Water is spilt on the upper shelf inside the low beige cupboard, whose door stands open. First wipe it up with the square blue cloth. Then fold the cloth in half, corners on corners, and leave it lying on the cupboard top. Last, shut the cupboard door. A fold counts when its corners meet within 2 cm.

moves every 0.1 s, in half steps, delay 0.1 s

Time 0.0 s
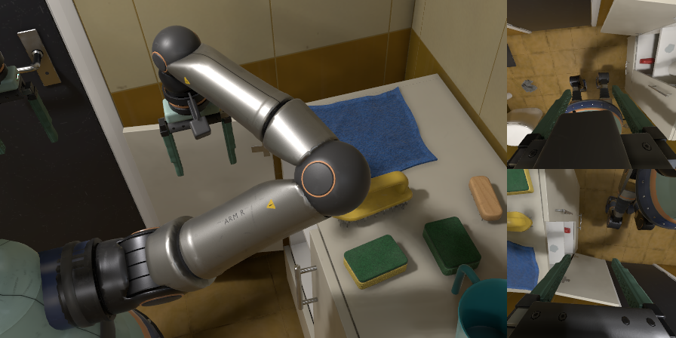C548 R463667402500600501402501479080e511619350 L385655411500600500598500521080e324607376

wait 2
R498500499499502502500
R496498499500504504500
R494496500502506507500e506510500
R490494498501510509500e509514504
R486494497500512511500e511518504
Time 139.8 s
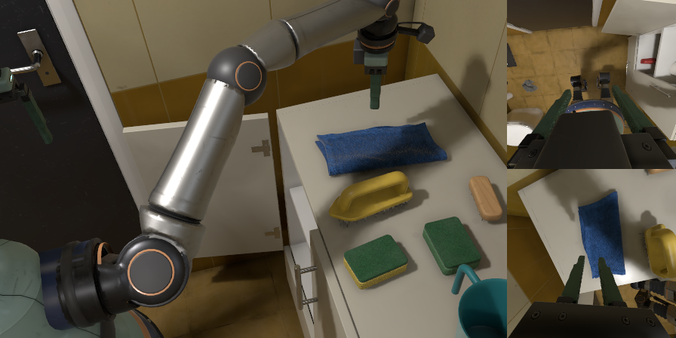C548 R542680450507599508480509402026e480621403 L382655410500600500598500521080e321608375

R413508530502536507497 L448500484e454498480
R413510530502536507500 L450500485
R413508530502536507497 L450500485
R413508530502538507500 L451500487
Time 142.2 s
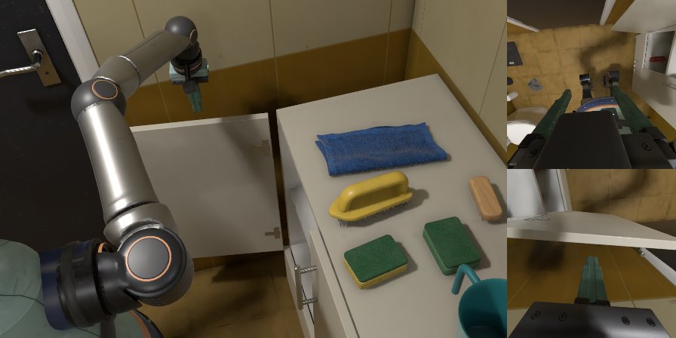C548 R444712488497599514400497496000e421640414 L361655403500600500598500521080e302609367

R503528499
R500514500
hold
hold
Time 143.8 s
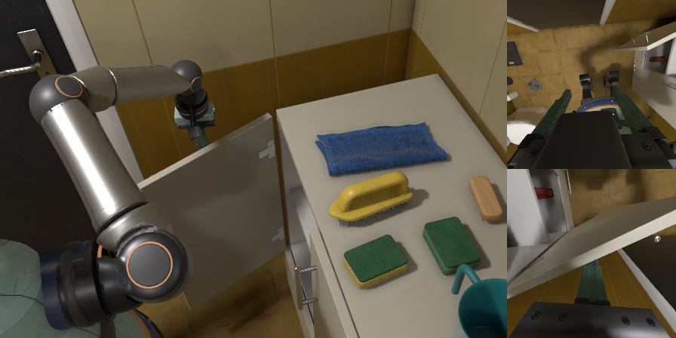C548 R449720459498600508400499496000e412628404 L361656403500600499598500521080e302609367

R529500443494500498500e515468489
R533502444494500498500
R535500449
R539500455496500499500
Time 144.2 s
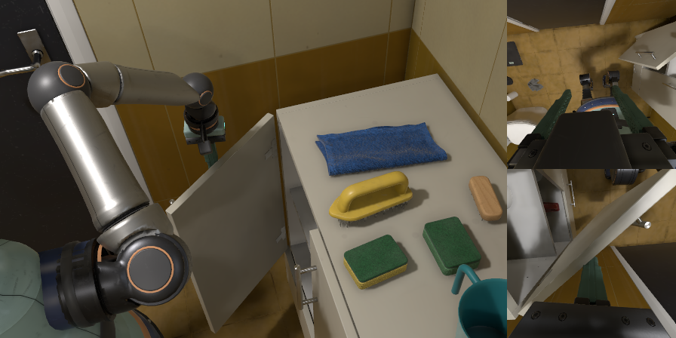C548 R456720446499600504400499496000e415620401 L361655403500600500598500521080e302609367

R539500457494500498500
R540502460
R541500462498502499500
R541500467498502499500
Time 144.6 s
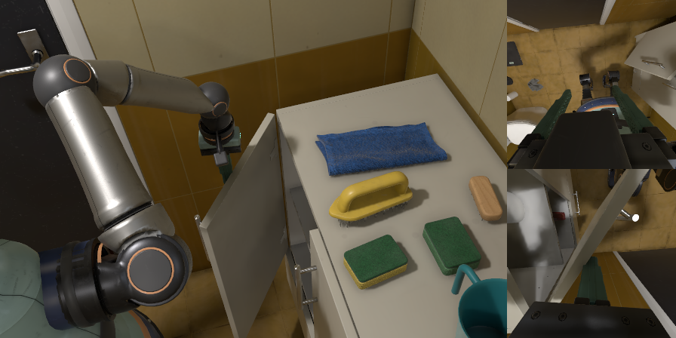C548 R465720437500600502400500496000e419617401 L361655403500600499598500521080e302609367

R540500471
R541500473
R543500474
R542500476
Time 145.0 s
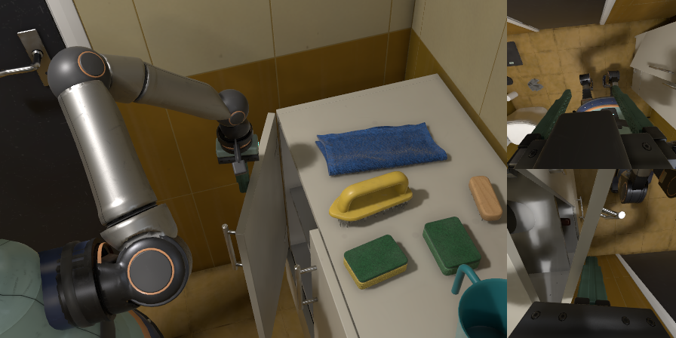C548 R474720430500600501400500496000e425615403 L361655403500600500598500521080e302609367

R540500479
R539500483
R538500485
R537500487
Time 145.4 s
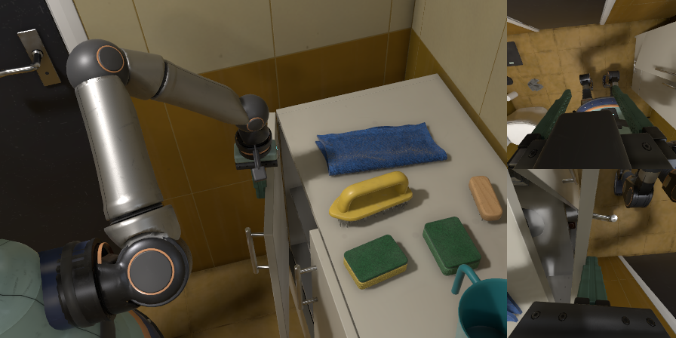C548 R483720426500600501400500496000e432614404 L361655403500600500598500521080e302609367

R537500489
R536502491
R538500491
R536500491
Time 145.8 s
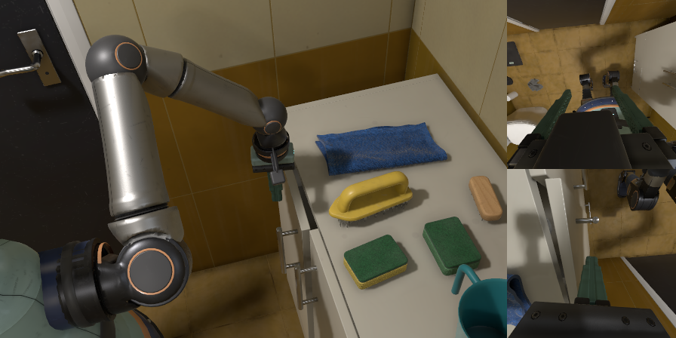C548 R491720424500600501400500496000e438614406 L361655403500600500598500521080e302609367

R532500491
R524500494
R515500495
R510500497
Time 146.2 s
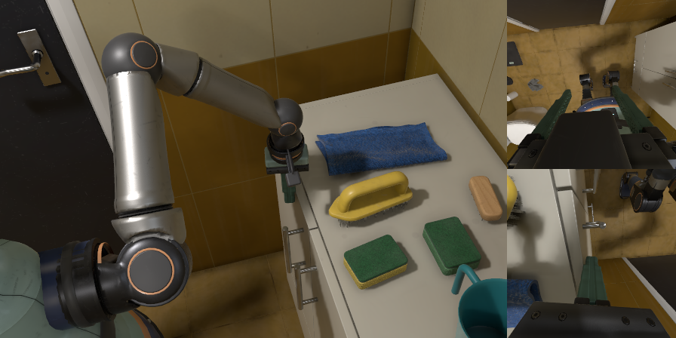C548 R496720422499600501400499496000e444614407 L361655403500600500598500521080e302609367

hold
hold
R502496494
R492490493
R473480492
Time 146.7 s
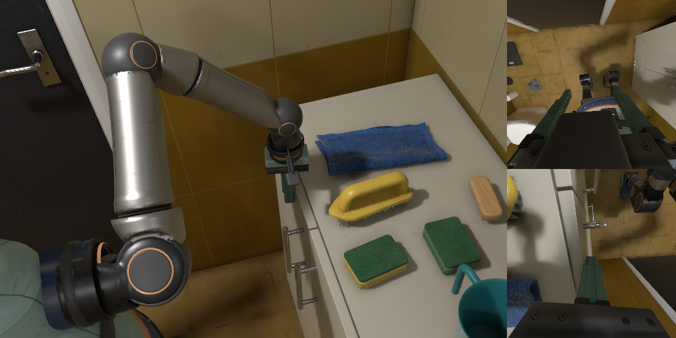C548 R496720422500600501400500496000e444614407 L361656403500600499598500521080e302609367

R456470491500500500510e456476474
R449460493500500500509e447474466
R448448495499500502529e440476461
R454436497e439480459
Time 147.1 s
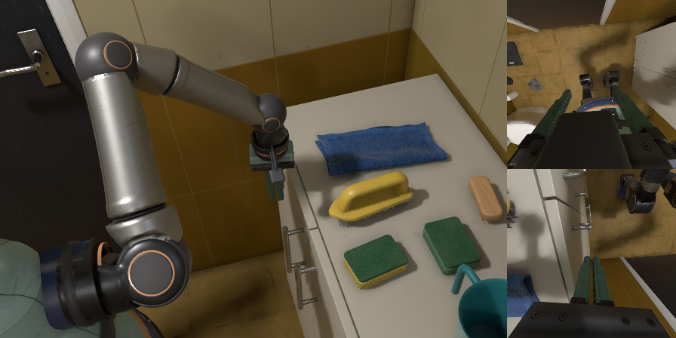C548 R488713420500600501400500496008e435610402 L361655403500600499598501521080e302609367

R459424501500500500540e441480453
R464418505
R465414508499498502540
R465420506499498502533e476476447
